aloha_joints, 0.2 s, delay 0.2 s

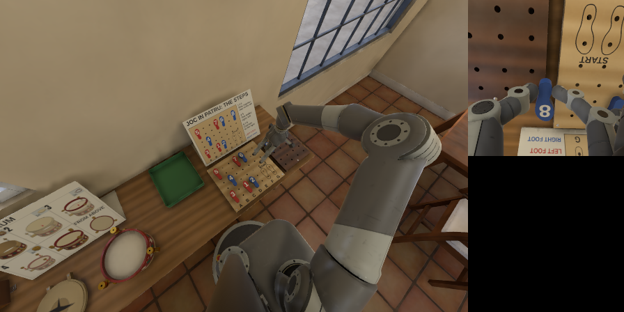R joints -24 58 41 91 -61 59 -115, 423 475 887, -2 -1 -100, -100 -4 2, 18, tips 0 -23 176, 30 110 169, 0 18 178, -30 110 168. Torso joints 836. Base. Head 56 62. Camera -24 210 1686, 26 38 -89, 83 -56 0
[-0.425, 1.020, 0.713, 1.580, -1.073, 1.022, -2.005, 0.12, 0.000, -0.023, 0.176, 0.030, 0.110, 0.169, 0.000, 0.018, 0.178, -0.030, 0.110, 0.168, 0.836, 0.000, 0.000, 0.000, 0.978, 1.090]

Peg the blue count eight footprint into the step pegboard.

[-0.545, 1.041, 0.713, 1.571, -1.078, 0.999, -1.885, 0.01, 0.000, -0.020, 0.175, 0.030, 0.110, 0.169, 0.000, 0.014, 0.176, -0.030, 0.110, 0.168, 0.836, 0.000, 0.000, 0.000, 0.976, 1.089]
